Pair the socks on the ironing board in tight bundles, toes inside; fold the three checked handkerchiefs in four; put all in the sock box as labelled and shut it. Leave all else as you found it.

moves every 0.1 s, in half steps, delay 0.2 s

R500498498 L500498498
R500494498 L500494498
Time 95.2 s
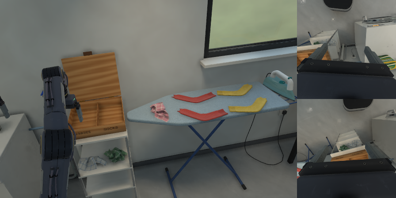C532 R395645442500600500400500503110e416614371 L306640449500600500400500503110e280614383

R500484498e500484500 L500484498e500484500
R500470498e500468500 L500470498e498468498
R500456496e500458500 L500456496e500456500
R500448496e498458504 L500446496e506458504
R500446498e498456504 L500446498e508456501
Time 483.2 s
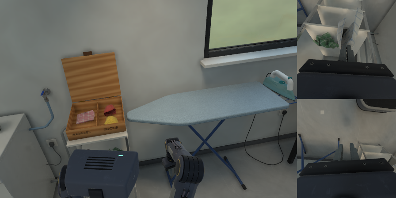C532 R515757450500600500407500463020e525662380 L391760476490586549402500480002e412668382

hold
R500494498 L500494500
R500486498e500488502 L500486500e504490504
R500478498e498478502 L500478498e504480504
R500472500e498470504 L500472498e502472504
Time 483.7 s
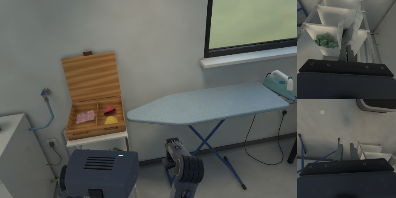C532 R515756449500600500407500463020e525662380 L391760476490586549402500480002e412668382

R498464498e498464502 L500464498e500466502
R500456498e500460500 L500456498e500460500
R500450498e500458498 L500450498e500458498
R500446498e502458498 L500444498e500456496
R498452498e500458500 L500452498e500458500
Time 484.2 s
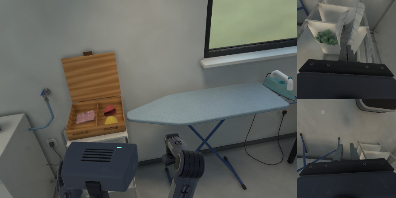C532 R515747449500600500407500463020e525652380 L391750476490586549402500480002e413658382

R500454500e500458502 L500454498e500458502
R498456500e498458502 L498458500e500460502
R500458498e498458502 L498458498e498460502
R500458496e498458502 L500458498e498460502
R500456498e500458502 L500454498e500458500
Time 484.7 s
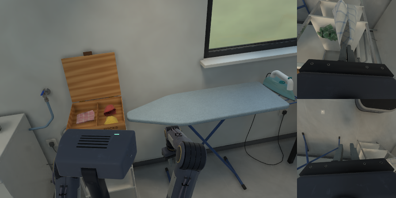C532 R515735450500600500407500463020e525643379 L391739476490586549402500480002e413649381

R500456498e500458502 L500456498e500458502
R500458498e498458504 L500460498e500458504
R498458498e498458502 L500458498e500458502
R498456498e498458502 L500456498e500458502
R500454498e500458500 L500452498e500458500
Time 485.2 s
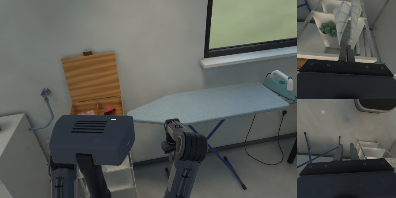C532 R515723450500600500407500463020e525629379 L391727476490586549402500480002e413635381

R500456498e500460502 L500456498e500460502
R500460498e498460502 L498460498e498460502
R500460498e498458504 L498460498e498460504
R498458498e498458502 L500458498e500460502
R500456498e498458502 L500456498e500458502
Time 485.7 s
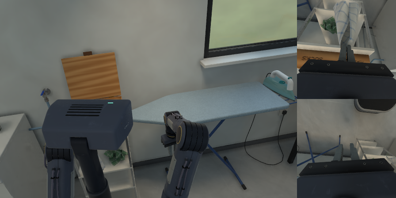C532 R515712450500600500407500463020e525618379 L391716476490586549402500480002e413624381

R500456498e500458502 L500456498e500460502
R500456498e500458502 L500458498e500460502
R498456498e500458502 L500456498e500458502
R498458498e498458502 L500458498e498460502
R500456498e498458502 L500456498e498460502
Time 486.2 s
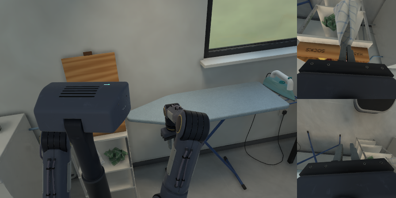C532 R515701450500600500407500463020e525607379 L391704476490586549402500480002e413613381

R500456498e498458502 L498456498e500460502
R500456498e500458502 L500456498e500458502
R500458498e500458502 L500458498e500460502
R500456498e498458502 L500456498e500458502
R498458498e498458502 L500458498e500460502
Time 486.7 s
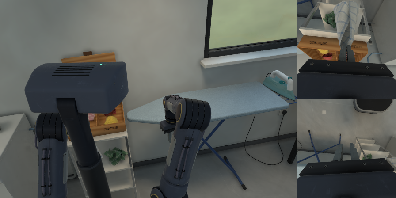C532 R515691450500600500407500463020e525598379 L391694476490586549402500480002e413604381

R498462498e498458504 L500462498e498460504
R500470498e497460508 L498470498e499462508
R500478498e496470506 L498476498e498472506
R500488496e498486502 L500486496e500486502
L500494496
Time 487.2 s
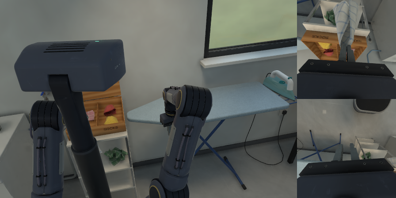C532 R515681450500600500407500463020e525587380 L391684476490586549402500480002e413593382

hold
R500496498
hold
hold
hold
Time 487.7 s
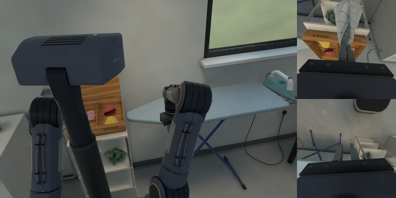C532 R515679450500600500407500463020e524585380 L391683476490586549402500480002e413591382

R480498506512498505510 L510464501502498500500
R463498513527498512500 L520432502504496500500
R455496516533496515500 L528416502504494502500
R455496518533496515500 L526422504504494502500
R455498518533496513500 L527426506504494502500
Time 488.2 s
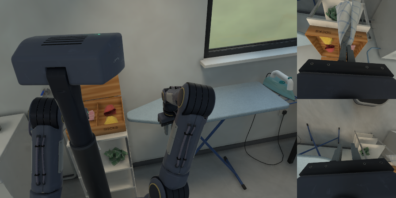C532 R510679452494599512407500462030e526585377 L394674477489585551402500478002e415589379

R455498518533496513500 L525428506504494502500
R453496516533496515500 L526432504504494502500
R453498514531496516500 L525436506504494500500
R453498514531496516500 L525440506506494500500
R453498516533496515500 L525444506506494502500
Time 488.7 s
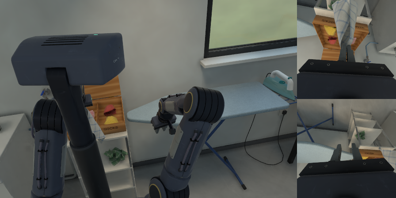C532 R497679457479588543409499458030e530585370 L402653479484583553404500472002e422588372

R453496514533496513500 L527450506504494502500
R453496512533498513510 L527454506504494502500e528508502
R457496511527498514500 L521464506504494502500
R465498509523498512500e508506525 L517470507
R467498509521496512500e510508531 L515472509502496500500
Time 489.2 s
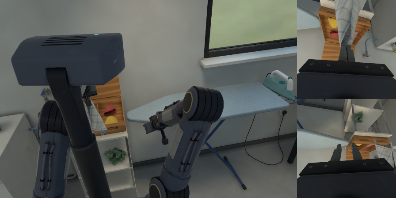C532 R485679461468569565410500456030e529585372 L409641481480581556406500467002e428589370

R461496509525496512500e505510540 L517470513502494500500
R449494510527496516500e496510554 L520466519504494502500
R449494512529496516500e491514565 L520466525504494502500
R447494512529496518500 L520468529504494502500
R449494512529496518500 L519468533
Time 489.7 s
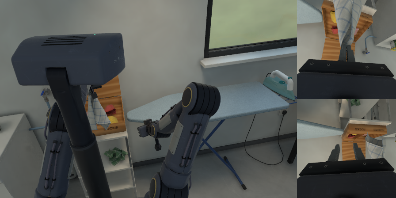C532 R474679465458548577412499453040e529587384 L414633486477579556407500462002e432592374

R449494510531496516500 L519470535504496500500
R447492510531496516500 L519474537504494500500
R447492510531496518500 L519478539504494502500
R449490510529496518500 L517482539502494502500
R450492508527496514500 L515486537502494502500
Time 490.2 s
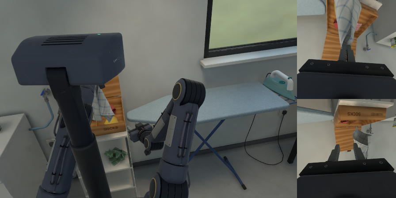C532 R461677468450519585414499449040e523597407 L420626496473578557409500458002e433599386

R468494504519498509500 L508490521
L502496506502500500500
R498496496502500502500
hold
hold
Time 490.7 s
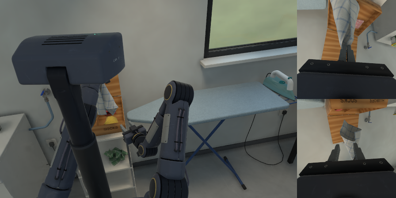C532 R454676470448503585415500448040e518604418 L422624501471577557410500456002e433604394

hold
hold
L498498496
hold
hold
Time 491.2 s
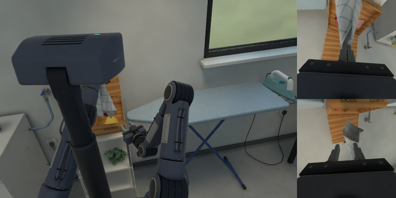C532 R454676470448503585415500448040e518604418 L422624502471577557410500456002e432605394

L498498496
hold
hold
hold
hold
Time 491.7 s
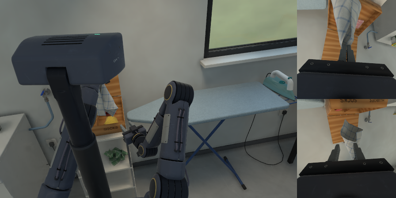C532 R454676470448503585415500448040e518604418 L422624502471577558410500456002e432604394

hold
hold
hold
hold
hold
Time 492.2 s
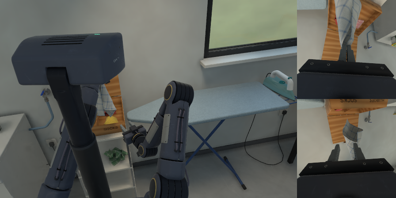C532 R454676470448503585415500448040e518604418 L422624502471577558410500456002e432604394

hold
hold
hold
hold
hold
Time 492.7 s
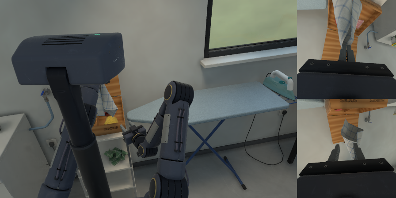C532 R454676470448503585415500448040e518604418 L422624502471577557410500456002e432604394

hold
hold
hold
hold
hold
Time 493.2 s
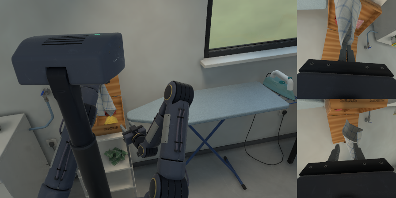C532 R454676470448503585415500448040e518604418 L422624502471577557410500456002e432604394

hold
hold
hold
hold
hold
